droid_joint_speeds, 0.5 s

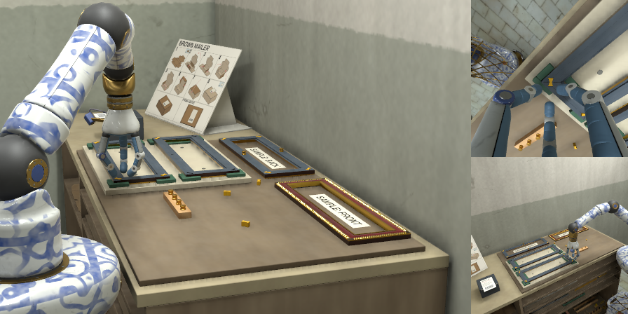R joints -43 47 35 76 -28 65 64, 311 498 68, 0 0 -100, 96 28 0, 28, tips 0 -22 147, 19 11 147, -18 11 147. Torso joints 518. Base. Camera 47 -1295 554, 28 93 -25, 96 -29 0

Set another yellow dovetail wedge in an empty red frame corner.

[0.62, -0.30, 0.02, 0.55, 0.08, -0.26, -0.42, 0.79, 0.000, 0.000, 0.000, 0.000, 0.000, 0.000, 0.000, 0.000, 0.000, 0.000, 0.000, 0.000, 0.000]
